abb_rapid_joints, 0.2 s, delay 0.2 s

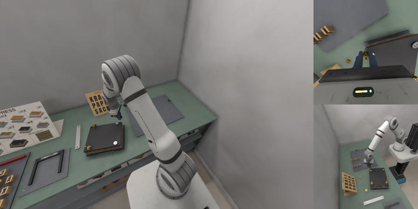R joints -19 38 101 -3 42 -45, 572 169 994, -2 -4 -100, -91 41 0, 17. Torso joints 611. Base. Camera -3 116 1644, 64 -29 -71, -42 -91 0
MoveAbsJ [-19.0,37.9,101.4,-2.9,42.5,-44.8], vmax, fine, tool0;
g_MoveTo 16.9;
Set_torso [611.1];
Set_base [0.0,0.0,0.0];

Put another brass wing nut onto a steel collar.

MoveAbsJ [-22.6,38.0,100.0,-2.3,43.8,-41.7], vmax, fine, tool0;
g_MoveTo 9.2;
Set_base [-0.2,0.0,0.0];
